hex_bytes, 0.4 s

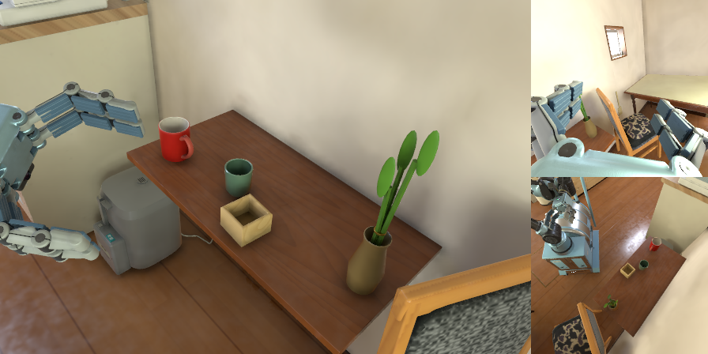R -119 258 291, 99 7 -14, -16 40 -91, 120. Camera 690, 5 64 76, 100 -7 0

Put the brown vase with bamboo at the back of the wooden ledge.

7A17F684B7EF7C0877004
